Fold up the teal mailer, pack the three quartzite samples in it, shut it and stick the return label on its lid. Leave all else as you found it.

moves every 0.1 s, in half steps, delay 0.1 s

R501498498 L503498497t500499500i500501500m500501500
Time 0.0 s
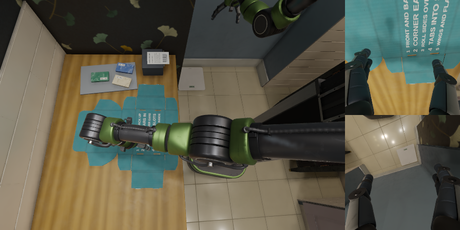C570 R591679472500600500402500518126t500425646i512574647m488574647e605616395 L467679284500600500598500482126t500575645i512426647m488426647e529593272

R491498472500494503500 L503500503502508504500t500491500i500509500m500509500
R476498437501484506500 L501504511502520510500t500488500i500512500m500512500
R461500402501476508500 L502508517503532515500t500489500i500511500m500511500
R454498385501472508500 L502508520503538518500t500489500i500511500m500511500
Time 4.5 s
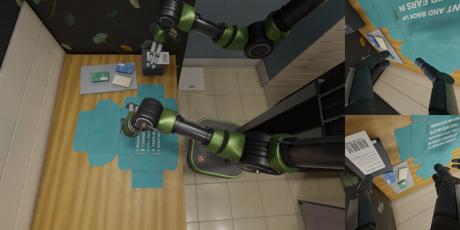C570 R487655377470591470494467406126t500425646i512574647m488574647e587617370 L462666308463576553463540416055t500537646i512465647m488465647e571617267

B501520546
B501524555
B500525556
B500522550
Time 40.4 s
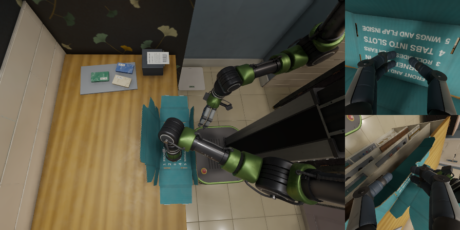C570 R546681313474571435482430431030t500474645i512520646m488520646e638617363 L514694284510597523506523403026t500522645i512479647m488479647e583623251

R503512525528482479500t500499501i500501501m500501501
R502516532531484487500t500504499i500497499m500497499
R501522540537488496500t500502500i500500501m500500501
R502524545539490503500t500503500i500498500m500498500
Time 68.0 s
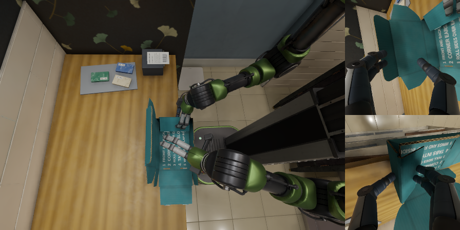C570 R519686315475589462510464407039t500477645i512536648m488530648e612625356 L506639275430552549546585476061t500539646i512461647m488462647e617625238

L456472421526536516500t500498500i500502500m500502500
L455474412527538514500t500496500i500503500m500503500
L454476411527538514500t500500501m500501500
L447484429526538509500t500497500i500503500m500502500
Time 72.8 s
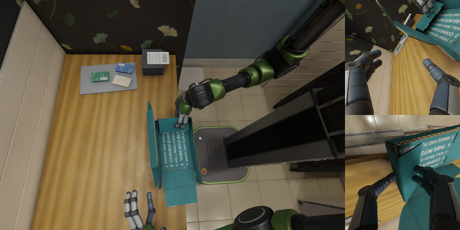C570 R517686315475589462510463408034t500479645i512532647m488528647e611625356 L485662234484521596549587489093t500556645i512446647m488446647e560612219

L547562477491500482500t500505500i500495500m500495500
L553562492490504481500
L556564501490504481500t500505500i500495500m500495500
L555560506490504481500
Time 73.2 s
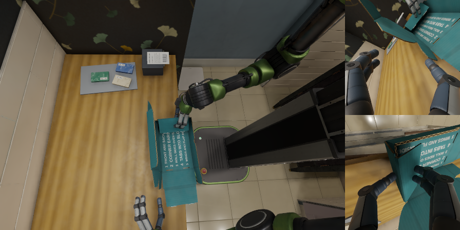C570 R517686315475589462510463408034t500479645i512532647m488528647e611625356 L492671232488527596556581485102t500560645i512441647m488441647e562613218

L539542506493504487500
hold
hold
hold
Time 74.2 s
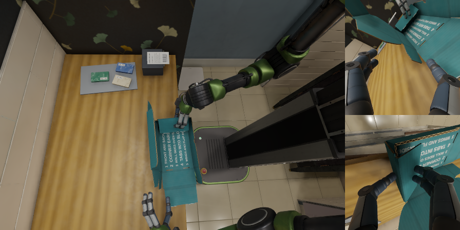C570 R517686315475589462510463408034t500479645i512532647m488528647e611625356 L497678234491530595562576482106t500562645i512439647m488439647e562613220

L494520575500494487500
L494522575500494490500t500496500i500503500m500503500
L494520575501496493500t500499500i500502500m500501500
L495522576t500496500i500502500m500503500
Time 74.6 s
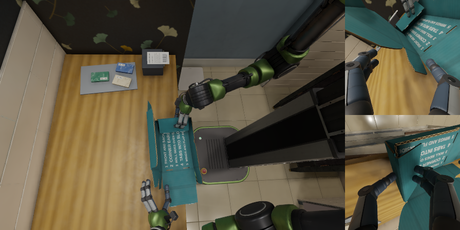C570 R517686315475589462510463408034t500479645i512532647m488528647e611625356 L495681246490530595567572484102t500560645i512441647m488441647e562614224

L496522572500498497500t500501500m500501500
L498522553t500501500m500499500
L502524530t500501500i500501500m500501500
L503524513t500499500m500501500
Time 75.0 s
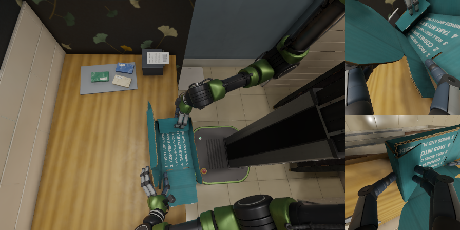C570 R517686315475589462510463408034t500479645i512532647m488528647e611625356 L494685257489530595569571485101t500560645i512441647m488442647e561614228

L505522504500502503500t500497500i500503500m500503500
R503500500498496499500 L506518502499502507500t500495501i500505501m500505501
R502496501495490496500 L506514502498502512500t500490501i500511501m500511501
R499490502492488494500 L506510502499502514500t500484499i500516500m500517500
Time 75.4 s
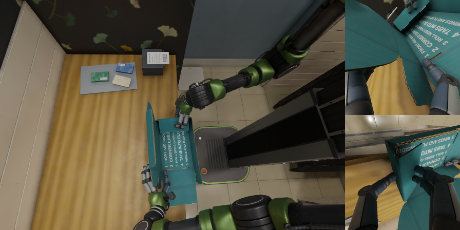C570 R517686315476589461511462408034t500479645i512532647m488527647e611625355 L495688258490530595568571484087t500550646i512445647m488446647e559613227

R497486500491486495500 L506508502499502514500t500490499i500512500m500512500
R497482500491486495500i500493499 L509502502499504514500t500510499i500497499m500496499
R502482501491486495500t500506498i500495499m500496499 L513500500498504512500t500511499i500497499m500496499
R502482501489486494500t500502500i500499500m500499500 L514502499498504512500t500515499i500495499m500495499
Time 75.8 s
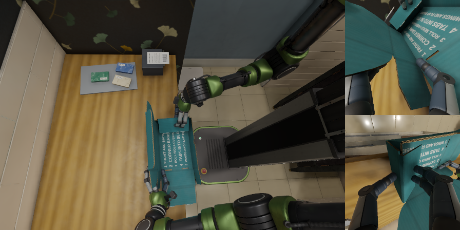C570 R517684315482587455516457411032t500480645i512531647m488526647e611625354 L495689258490530595562576482068t500540646i512455647m488455647e563615228

R502484501490488497500t500499500i500501500m500501500 L514506499498504512500t500513499i500501500m500501500
R500488500493492497500t500499500i500501500m500501500 L513508500498504512500t500514499i500501500m500501500
L513510500500502510500t500513499i500504500m500503500
Rm500499500 L514510499500502510500t500514500
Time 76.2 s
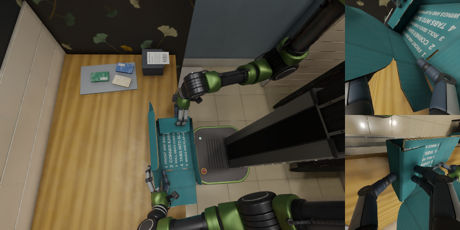C570 R517681315488585449520452415035t500478645i512532647m488526647e610625354 L497689258490530595557580481069t500540645i512454647m488454646e566617229

Rt500502500 L514512499498502512500t500508500i500504500m500504500
Ri500497499m500498500 L516514500498504512500t500506500i500503500
Rt500505499i500494499m500496499 L516514500498504512500t500503500i500504500m500504500
L517516498501504511500t500499500
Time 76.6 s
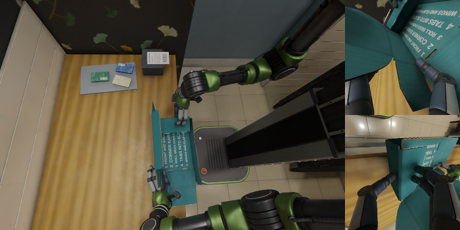C570 R517681315488585449520452415033t500478645i512531647m488524647e610626354 L498689258490532594552583477062t500537645i512458647m488458646e569618230

Rt500506498i500495499m500496499 L515516497504504511500t500495499i500506500m500506500
Rt500504499 L514516499505502509500i500507500m500507500
Rt500502500i500498500m500499500 L510514500t500503500i500505500m500505500
Rt500501500i500499500 Lt500507500i500502500m500501500
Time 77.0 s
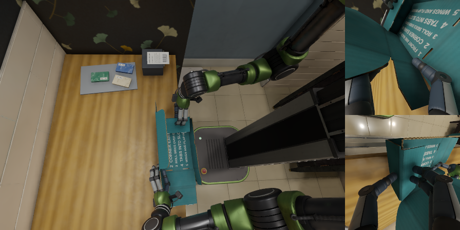C570 R517681315488585449520452415028t500480645i512529646m488522646e610626354 L499690258490534593548584475047t500528645i512463647m488465646e571619231

Rt500501500i500501500 Lt500509500m500499500
Rt500501500m500501500 Li500500499m500498500
Lt500509500i500499500
Ri500499500 Lt500509500m500498500
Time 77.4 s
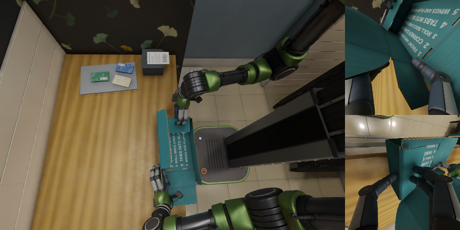C570 R517681315488585449520452415030t500479645i512529646m488523646e610626354 L499690258490534593548584474049t500530645i512463646m488464646e571619231

Rt500501500i500499500
Lt500509500
hold
R501500498t500501499
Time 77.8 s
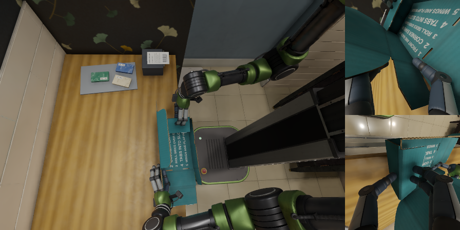C570 R517681315488585449520452415030t500479646i512529646m488523646e610626354 L499690258490534593548584474052t500531646i512462647m488462646e571619231

Lm500499500
Li500499500
hold
hold
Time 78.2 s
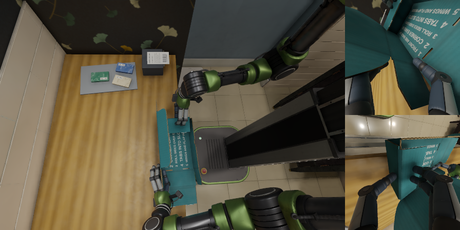C570 R517681315488585449520452415030t500479645i512529646m488523646e610626354 L499690258490534593548584474053t500532646i512462647m488462646e571619231

R504508495503502503500
R505514494506502502500t500501500i500501500
R506520492507504503500t500501500i500501500
R506522492507504503500t500499500i500499500
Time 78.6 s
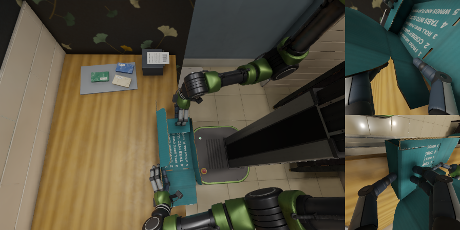C570 R518683314486586451520454413031t500479645i512530646m488523646e610625354 L499690258490534593548584474053t500532646i512461647m488462646e571619231

R506526492509504505500t500503499i500496499m500498499
R505526494511504506500t500505498i500495499m500496499
R505528494513504506500i500497500m500497500
R504528495513504506500t500504499
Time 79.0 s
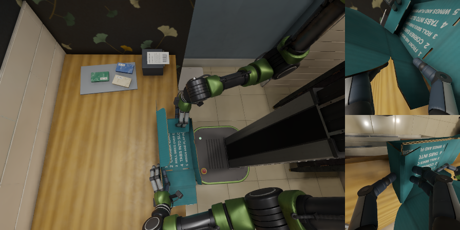C570 R518686314482588457519460410027t500480644i512527646m488521645e611625355 L499690258490535593548584474053t500532646i512461647m488462646e571619231

R502522494512502504500
R502514494506502502500t500503500m500498500
Rt500503500i500498500m500496499
Rt500504500
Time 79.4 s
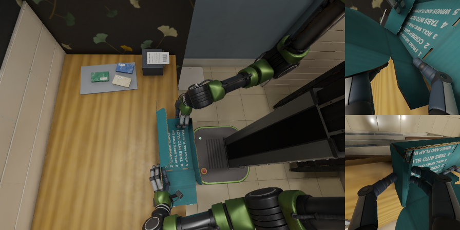C570 R519689314480590461519465408026t500480644i512526646m488522646e611625356 L499690258490534593548584474053t500532646i512461647m488462646e571619231

Rt500505499i500498499m500496499
Rt500506499i500497499m500495499
Rt500507498
Rt500507498i500497499m500494498
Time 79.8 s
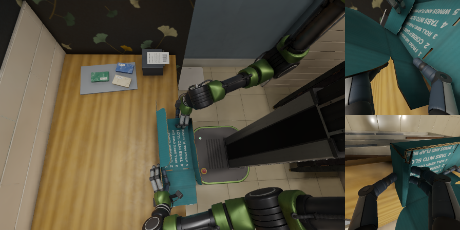C570 R519689314480590461519465408024t500481644i512525646m488520646e611625356 L499690258490535593548584474053t500532646i512461647m488462646e571619231

Rt500508498i500497499
Rt500508498i500496499m500494498
hold
R502510494503500503500i500497500
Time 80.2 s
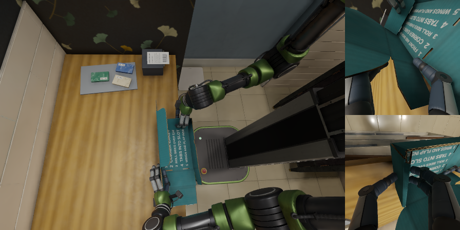C570 R519689314480590462519465408023t500482643i512524645m488520645e611625356 L499690258490535593548584474053t500532646i512461647m488462646e571619231

R502520494512504507500t500507499i500498500
R505528494518506509500t500509497i500496499m500493498
R505536494524506509500t500508498m500492498
R505540497518506507500t500511496i500492498m500491498
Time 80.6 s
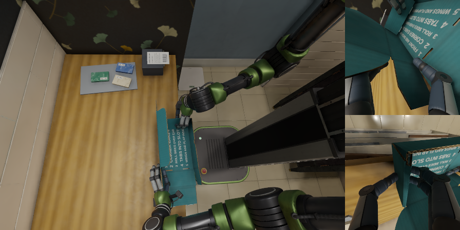C570 R519690315474592470518474405020t500484642i512524645m488520645e611625357 L499689258490534593548584474053t500532646i512461647m488462646e571619231

R504536498509502502500t500512496m500490498
R504532501501500498500i500490498m500489497
R503534503495498496500t500512496m500488497
R505534504t500513496i500489498 L507514501509500502500
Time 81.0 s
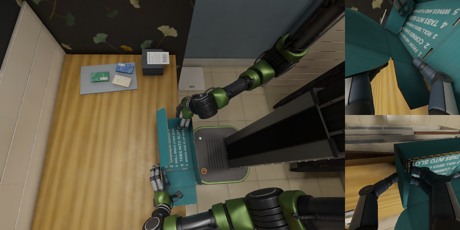C570 R519691315471592473517477404020t500486641i512524645m488521644e611625357 L499689258490534593547584474053t500532646i512461647m488462646e571619231

R505534504498498496500t500513496m500486497
Ri500487497
R506530502t500513495i500486497m500484496
R506528502
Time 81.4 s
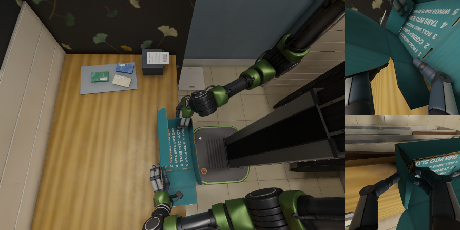C570 R518692315471591470518474405019t500488641i512525645m488522645e612625357 L499689258490534593547584474053t500532646i512461647m488462646e571619231

R505528504
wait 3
L507508498
L507500498
L507490495
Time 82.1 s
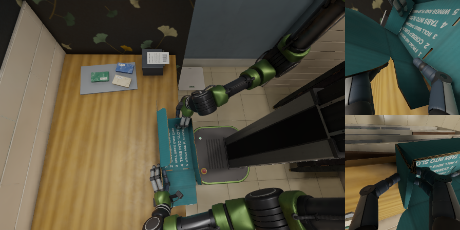C570 R518692315472591469519474405019t500488640i512525645m488522645e612625357 L499689258490534594547584474054t500532646i512461647m488462646e571619231

R506526502 L507482485
L503482451506498492500
L501486416506500487500t500498500i500504500m500504500
L510486395503504500500t500493500
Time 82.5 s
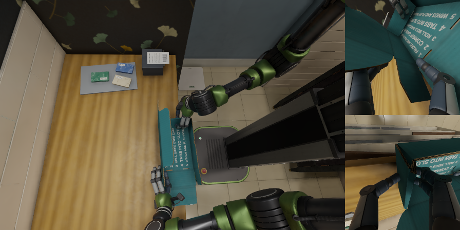C570 R518692315472591469519474405019t500488640i512525645m488522645e612625357 L500687251490531595550584478059t500538645i512462647m488462646e570619228

L525482396499508517500t500486498i500510499m500510499
R506526502503500497500 L539478426490506531500t500498500i500503500m500503500
L547476464482502535500t500496500i500504500m500504500
L551476498475498537500t500491498i500508499m500507499
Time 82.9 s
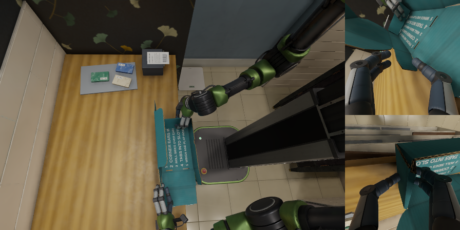C570 R518692315472591469519474405019t500488640i512525645m488522645e612625357 L505683237489534594538588473045t500530645i512468646m488469646e578621226

L550474520472494534500t500498500i500502500m500501500
L542474552472494529500t500492498i500507499m500507499
L533472583473494524500t500500501i500501500m500500501
L524470607475494518500t500493499i500506499m500506500
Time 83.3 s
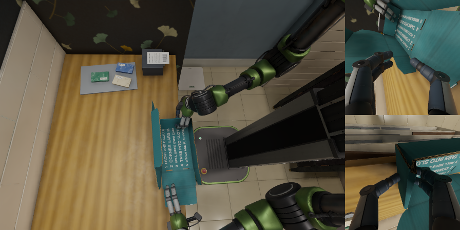C570 R518692315472591469519474405019t500488640i512525645m488522645e612625357 L512680242480545587525588460032t500523644i512474646m488474646e598626237

L517470619475494515500t500501502i500503501m500503501
L506474623480494509500t500500501i500501500m500501500
L494480624485496506500t500494499i500505499m500505499
L484486624490498502500t500499500i500501500m500501500
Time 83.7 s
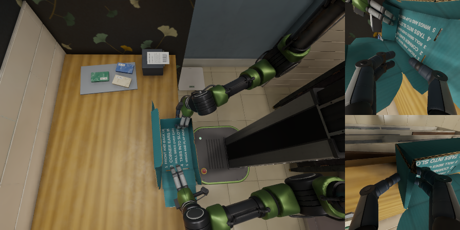C570 R518692315472591469519474405019t500488640i512525645m488522645e612625357 L514675262474555579519583448028t500522645i512477646m488477646e611626241

L477490623494498501500t500494498i500505499m500505499
L474492624496498499500t500500501i500501501m500501501
L474492624495498496500t500498501i500503501m500503501
L473490625495500496500i500503501m500503501
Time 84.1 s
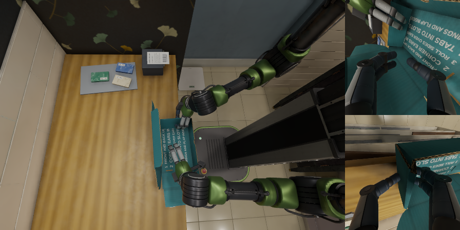C570 R518692315472591469519474405019t500488640i512525645m488522645e612625357 L511674283472559576520581445021t500518644i512480646m488480646e607626240

L474490624494500498500t500498500i500504500m500505500
L475494611t500498499i500502499m500502499
L476498594t500492497i500506498m500506498
L476502584t500499500i500501500m500501500
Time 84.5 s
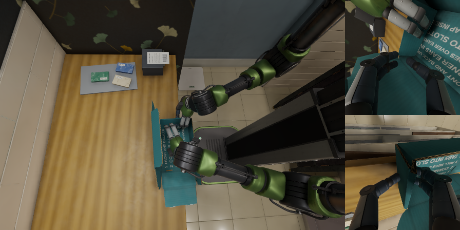C570 R518692315472591469519474405018t500488640i512525645m488522645e612625357 L506672303473562574521579442015t500515644i512484646m488484646e598626243

L478506575t500494498i500505499m500506499
R507526498505502497500 L484514551t500488495i500510496m500511496
R507526495508502496500t500509498i500488498m500486497 L491520526t500501501i500500501m500500501
R506526489510502498500t500504500i500492499m500490499 L495524506t500507503m500496502
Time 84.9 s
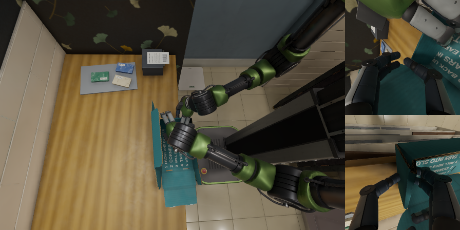C570 R518692315472591470518474405019t500488640i512525645m488522645e612625357 L503674314473561574521579442000t500506641i512491644m488492644e592625247

R506526487510502498500t500502500i500495499m500493499 L500524497t500509504
R507526485510504498500t500502500i500498500m500498500 L499524494
R505520484510502498500t500502499i500501500m500501500 L501522493
R504514485507502498500t500502499i500502500m500501500 L502524491t500505502
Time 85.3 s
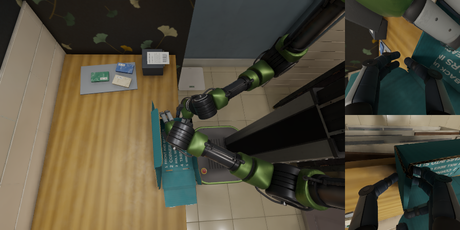C570 R519693314471593475516479403025t500483642i512527645m488523645e609626357 L503677314473561574521579442005t500509643i512487646m488487646e592625247

L501524493t500508503
Ri500499500 L501524493t500512505
Rt500504499 L501524493t500516506
Rt500505498i500498500 Lt500520507
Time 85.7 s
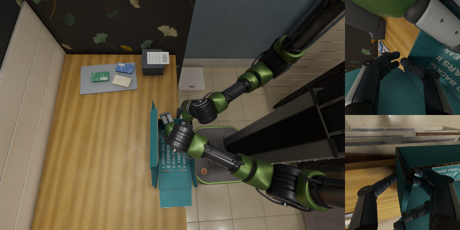C570 R519694313472593477516481403027t500482642i512529645m488525645e608626356 L503679314473561575521579443000t500503640i512487646m488487646e592625246

Rt500497503i500499501m500499501 Lt500524508
R500508500498498499500t500505500i500492499m500492499 Lt500527509
R500508503t500514495i500485497m500485496 Lt500530510
R498508506496498499500t500519492i500484496m500484495 L500518497t500533510
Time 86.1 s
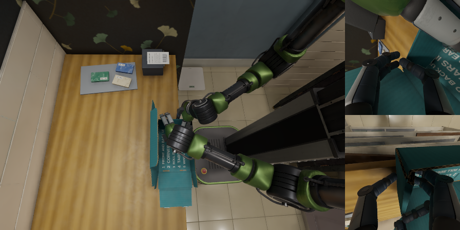C570 R520695313472593477516481403026t500482643i512527646m488523646e608626356 L503679313473561575520579443000t500502640i512487646m488487646e592625246

R498506506496498499500t500520492i500484496m500484495 Lt500536510
R499504507494498501500 Lt500538510
R499504507496498499500i500484496m500484495 L500518497t500540509
R499506507494498498500 L500508497t500542509
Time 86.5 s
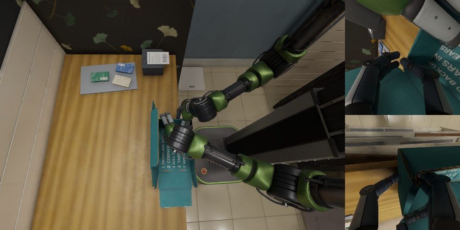C570 R519695314472592473517478404019t500487642i512525646m488521646e610625357 L503679313473560575520580443001t500504641i512487646m488487646e592625246

R499506507494498498500t500515493i500483495m500483494 L500496500t500543508
R499504507 L500488503
R499504507 L502484507
R498502509 L503482505t500532504
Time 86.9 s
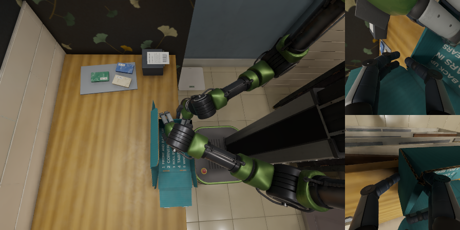C570 R519695314473592471518475405018t500488641i512525646m488521646e611625357 L502675314473561575521580443017t500521647i512487646m488487646e592625247

L504482501
R501500508 L505488497t500520502
R499498507 Lt500513501
Lt500506500
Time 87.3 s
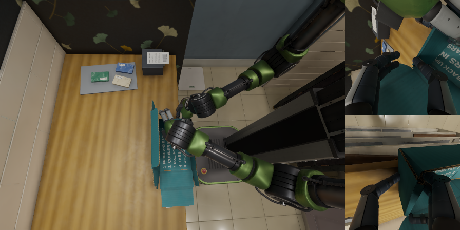C570 R519695315473592470518475405018t500488641i512525646m488522646e611625357 L502672315473561574521579443031t500535650i512486646m488487646e592625247

L503500500t500486498
Lt500477496
Lt500479496
hold
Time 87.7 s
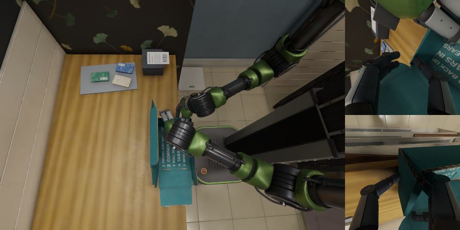C570 R519695316473592471518475405018t500488642i512524646m488521646e611625357 L502672315473561574521579442017t500521647i512486646m488487646e592625247

hold
hold
L499502504500506500500t500499500
L498506509500510500500
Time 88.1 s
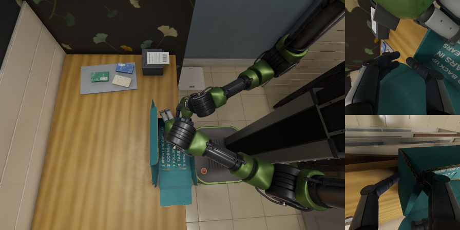C570 R519695316473592471518475405018t500488642i512524646m488521646e611625357 L502672315473561574521579442012t500516646i512486646m488487646e592625247

L498514509500510500500
Rt500511496i500485495m500485495 L501522506
R503500497502504501500t500507498i500488496m500488496 L502524501
R502500491504506501500t500504499i500492498m500492498 L503524497
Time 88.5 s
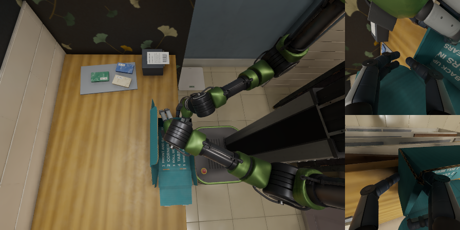C570 R519695316473592471517475405019t500487642i512524646m488521646e611625357 L502675316477561575518579441012t500515646i512486646m488487646e590625247

R502500488507508501500t500502499i500497499m500497499 L502522494
R502500488507508501500t500501499i500501500m500501500 L502524494
R500500490507508501500t500500499i500502500m500502500 L502524494
R500502490506508499500t500500499i500503500m500503500 L501524496t500508503
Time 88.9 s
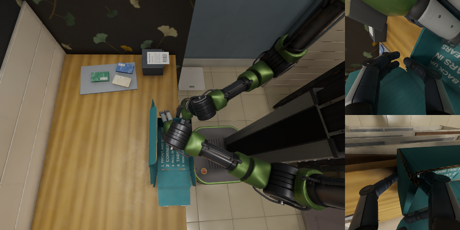C570 R519695314471593476514479403023t500484643i512526646m488522646e609625356 L502678315477561576518579441004t500508643i512486646m488487646e590625247

R499502492 L501524496t500512504
Rm500502500 L501524496t500515506
Ri500501500 Lt500519507
Rt500495503 Lt500522508
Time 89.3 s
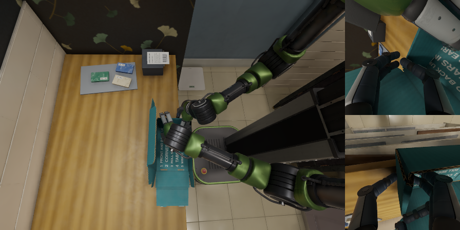C570 R519695314471593479511481402029t500481643i512529646m488525646e608626356 L502680314477561576518579442000t500502640i512486646m488487646e590625247

R500502500t500500501i500495499m500496499 Lt500526509
R500504503497500500500t500509498i500489498m500490498 Lt500529509
R499504507496498499500t500518493i500483496m500484496 Lt500531510
R499502507494498501500t500519491i500485495m500485495 Lt500534510
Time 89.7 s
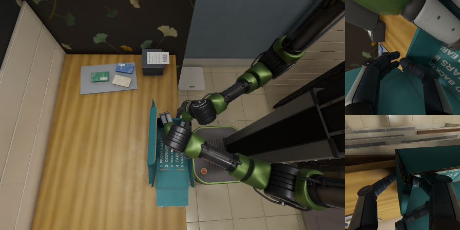C570 R519695314471593478511480403023t500482644i512524645m488520645e608626356 L502679314477561576518579442000t500503640i512486646m488487646e590625247

R499502507494498501500t500519491i500486496m500485495 Lt500536510
R501500506494498501500t500517493 L502516501t500538509
R501498506493498499500 L502506504t500540509
R499498507i500489497m500488496 L502496507t500540508
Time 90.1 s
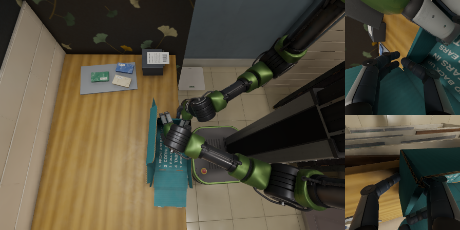C570 R519696315471592475512477403009t500489641i512517644m488514644e609625356 L502678314477561576518580442003t500507642i512486646m488487646e590625247

R499498507i500488496m500486495 L502488510498500499500t500539507
R499498507497500500500t500514494i500487496 L502482510t500536505
R501496506i500486495m500484494 L505480507
R501496506 L506480502t500526502
